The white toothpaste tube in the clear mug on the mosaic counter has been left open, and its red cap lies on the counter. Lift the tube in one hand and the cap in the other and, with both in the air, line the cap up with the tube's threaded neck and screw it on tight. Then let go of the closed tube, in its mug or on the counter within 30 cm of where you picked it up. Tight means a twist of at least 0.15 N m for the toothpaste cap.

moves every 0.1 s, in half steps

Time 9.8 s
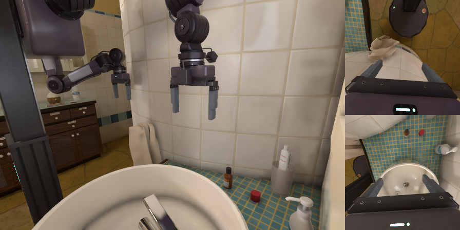C515 R514532364500600500574500433110e467403351 L433537475500600500426500567110e348515480

R497498499 L497498499
Le503500491
Le503500479
Le502500470
Le503498469
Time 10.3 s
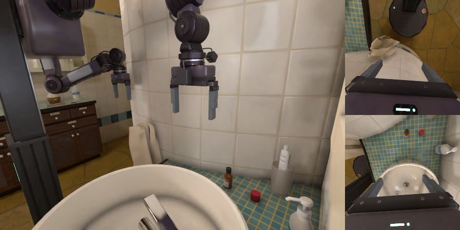C515 R514532364500600500574500433110e467403351 L433537475500600500426500567110e348515476

R498498501502500499460 L494500499500500500460e502498470
R511498502504502495460 L483500485500500500460e491500479
R525498505506504491460 L473500470498500497460
R539496508510506486500 L474506457494500487500
R549496508514508481460 L480514448488500479462
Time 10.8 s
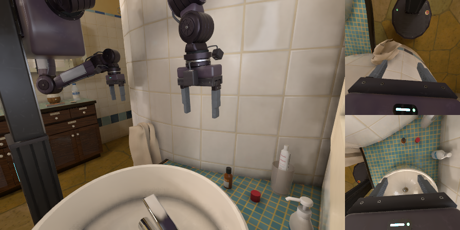C515 R521532365508599506571499430076e466405350 L429538467506600497426507567076e342514471

R556496508515510480473 L488516450485500474500
R562496509517510479500 L493516454483500471500
R564496510517508479500 L497518456483500471500
R564496510516510477500 L497518456484500470500
R564496510518510476500 L497516456484500470500
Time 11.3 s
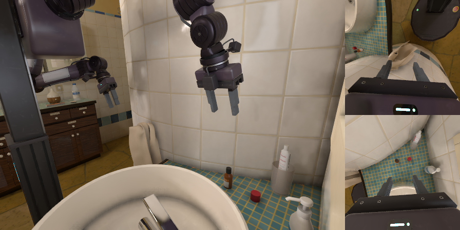C515 R539532367529594520564497423056e466410346 L427543455532593481432537564060e323511465

R564494510518510476500 L495514457483500471500
R564492510516510477500 L494514458483500471500
R564494510517510479500 L496512462486500471500
R563494508517510479500 L497508471490500478500e468478481
R563492508518510476500 L498506479495506482500e480488499
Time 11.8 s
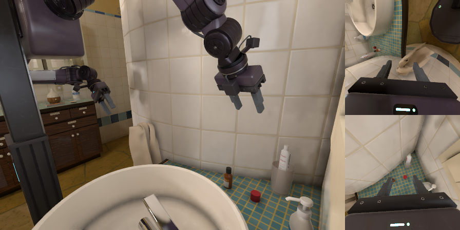C515 R556531369547583529557497418056e468419344 L427546445552580470443558558060e309503455

R563492508516510477500 L498504489517534479500e489508541
R562492509516510477500 L496502498543564474500e497524586
R558492512515508480500 L497500502554576469500
R552492509514508481500 L498498504555578468500
R542494505512508485500 L498500501555578468500
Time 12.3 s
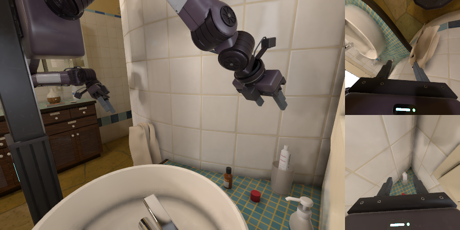C515 R574529371566566536548499412056e473428345 L427547444555577468508533594060e308506476

R530496502509506489500 L497500499555578468500
R514496500504502492500 L496500498557578469500
R502496499 L496498498557578469500
L497498499555578468500
L497498499555578468500
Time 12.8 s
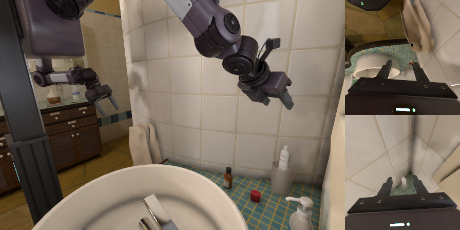C515 R578529371570562537547500412056e475431346 L427547444555577469573473562060e316506501

L497500499555578468500
L497500499555580470500
L497498499555578470500
L497498499555578468500
L496500501555578468500
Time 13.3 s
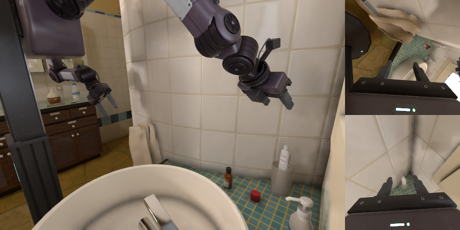C515 R578529371570562537547500412056e475431346 L427547444555577468578439485060e327502518

L496500501555578468500
L497498499555578468500
L497498499552574470500
L497500499532546483500
hold
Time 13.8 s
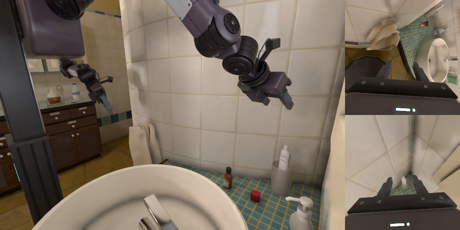C515 R578529372570562537547500412056e475431346 L427547444555578468528447420060e337495528

L496500498502502499500
hold
hold
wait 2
R496498501 L496498501
hold
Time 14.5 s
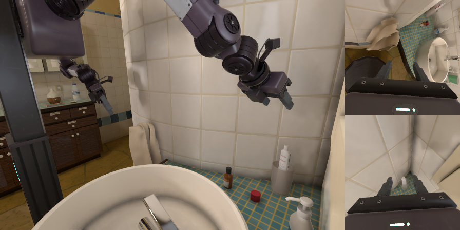C515 R578529372570562537547500412056e475431346 L427547444555577468528447420060e337495528

R494496499
hold
hold
hold
R498500501 L497504499
R497510499e503516501 L497514499e499516496
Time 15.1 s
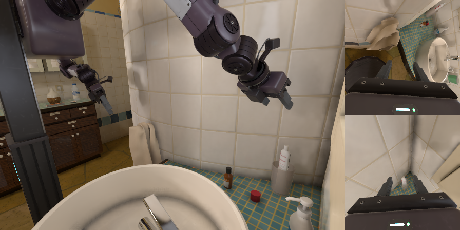C515 R577529372570562537547500412056e475431346 L427547444555577468528447420060e337495528

R496524501e501532502 L496526501e499532496
R496538501e504542502 L496538501e502542499
R497546499e505550504 L497548499e502544499
R498548501e506552506 L497550499e503544498
R498542501e504548502 L496544498e503544498
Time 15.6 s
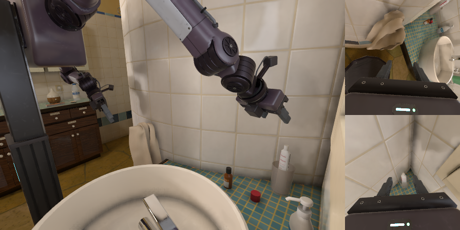C515 R577540372570562537547500412056e476442347 L427559444555578468528447420060e337506528

R496540498e501546502 L497542499e502544499
R497536499e501544502 L497540499e502544499
R497538499e501544502 L497540499e503544498
R496538501e501544502 L497540499e503542498
R496538501e501542502 L497538499e502540499
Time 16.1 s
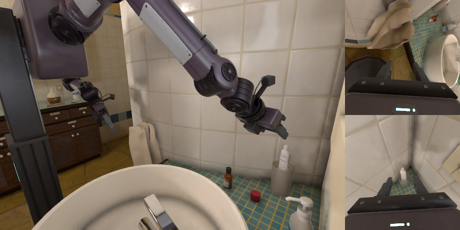C515 R577552372570562537547500412056e476454347 L427570444555577468528447420060e337517528

R497536499e501542502 L497536499e503540501
R497534499e501542502 L497536499e503542501
R497526499e496536498 L497528499e503542501
R497512499e496524498 L497514499e503528501
hold
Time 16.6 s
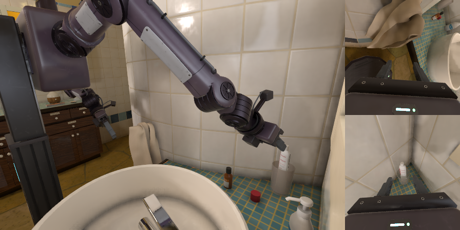C515 R577561371570562537547500412056e475463346 L427578444555577468528447420060e337528528

hold
L498502501
hold
hold
R509510506502502499492
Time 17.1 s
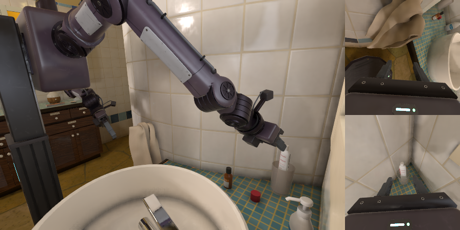C515 R577560371570562537547500412056e475463346 L427579444555577468528447420060e337527528

R522522514
R536536522500500500500 L497500499
R547544527
R552548530
R551546529
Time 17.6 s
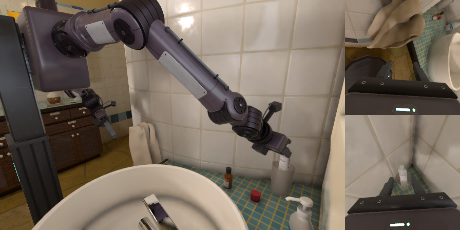C515 R589571377570562537547500412048e483476354 L427579444555577468528447420060e337527528

R540538524
R528526517
R521518513
R517514510
hold
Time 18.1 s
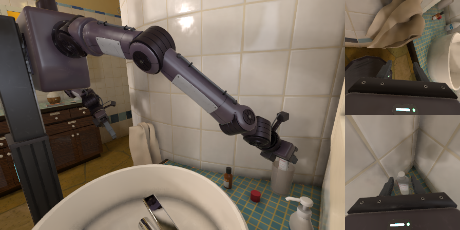C515 R598579382570561537546500411048e488489365 L427579444555577468528447420060e337527528

R499500503
R497498499
R496498501500500500460
R496496501500500500460
R497496499500500500460
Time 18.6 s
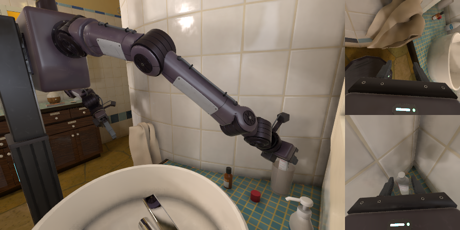C515 R598580382570562537546500411048e488490365 L427579444555577468528447420060e337527528

hold
hold
R497496499500500500464
hold
hold
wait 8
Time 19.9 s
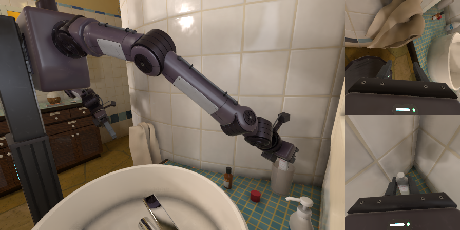C515 R598580382570562537546500411029e488490365 L427579444555577468528447420060e337527528

R496474501 L501492490501504494500
R496448501 L505484479504506488500
R497422499 L510478469505510482500
R496404501 L513474462507514478500
R496394501 L517468460508514476500
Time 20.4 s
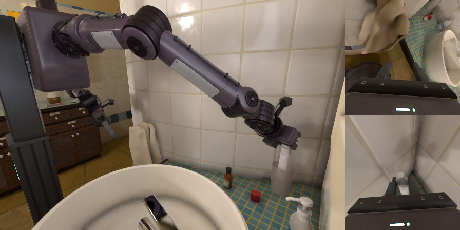C515 R598565382570562536546500411029e485478357 L429574437561572466515448416060e341528528

R491394501502498499500 L517466457509514474500
R468404510502490499500 L518466454509516474500
R441420516503482498500 L518466454509516474500
R415450524505474497500e448462455 L517466457508516473500
R396480529505468497500e451468463 L518468459508516473500
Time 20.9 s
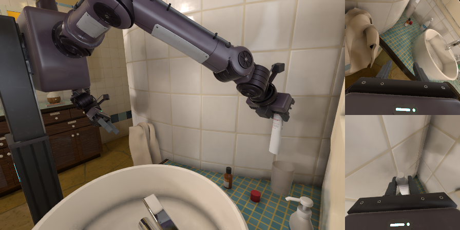C515 R586543385566560545556501417029e473464344 L435565425572558462490454412060e352530525

R389496531506466498500 L525470462509516474500
R387502530506466498500 L528472467509516474500
R386502528506466498500 L533472473508516473500
R386502528506466498500 L536476478508516473500
R386500528505464497500 L541478482509516474500
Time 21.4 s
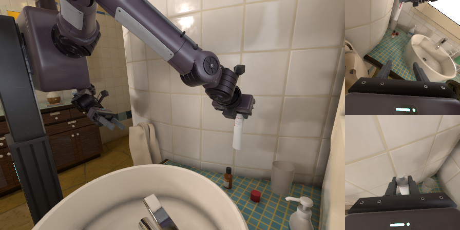C515 R556542394550556566579503439029e461455338 L444558416578543454466468412060e362529522

R386502528505464497500 L545482489509516474500
R385502526506466498500 L552484494508516473500
R385502526506466498500 L555484499508516473500
R384502525506466498500 L557486503509516474500
R384502525506466498500 L557488503509518474500
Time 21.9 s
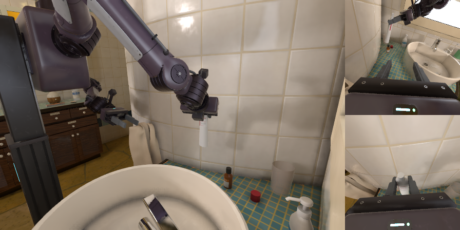C515 R526543402527551581594503467029e454448337 L459554415579527445447486416060e372525522

R384502525505466497500 L555488504509518474500
R384500525505464497500 L557488505508516476500
R387500522506466498500 L554488505508514476500
R394502521506468498500 L548490504509514477500
R412500516504474499500 L540492502507512481500
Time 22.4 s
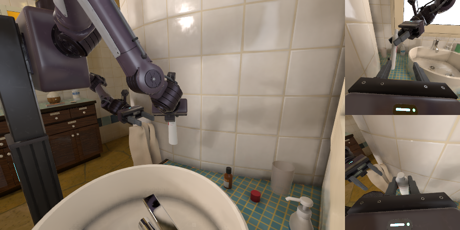C515 R496543409502547588600501498029e452442339 L475551415575514435434507425060e382519521

R436500509502482499500 L528492503504508488500
R465500505502490499500 L514494503503504493500
hold
hold
R497498499
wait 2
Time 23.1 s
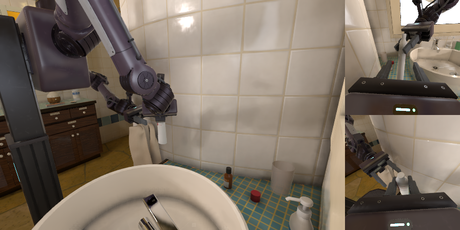C515 R488544410494546589600500506029e453440340 L479550416573511432432512428060e385518520

hold
R497500499
hold
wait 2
L516502484500500500491
L535504469
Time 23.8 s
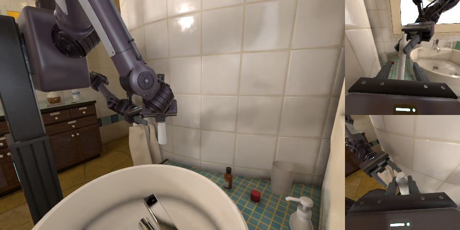C515 R488544410494546589600500506029e454440340 L480550416573511432432512428060e386518518

L543504459
L544504458
L535502467
L522502476
L509500489
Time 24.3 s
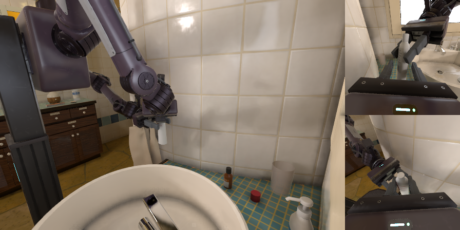C515 R488544410494545589600501506029e454440340 L492552405573511432431512428051e393519506

L501498497
hold
L498498501502500499460
L497498499502500499460
L497500499500500500460
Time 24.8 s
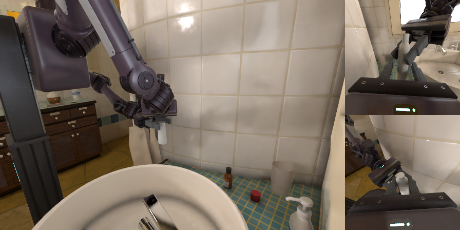C515 R488544410494546589600500506029e454440340 L492552404573511432432513428051e394519505

hold
L497498499500500500460
L497496499500500500469
hold
L497498499
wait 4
R497498502500500500519
hold
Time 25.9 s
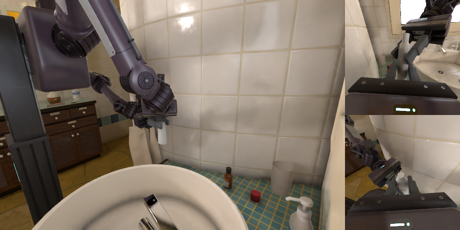C515 R488544410494546589600501506029e453440340 L492552404573511432432512428029e394519505

hold
hold
hold
hold
R499494488500500500507
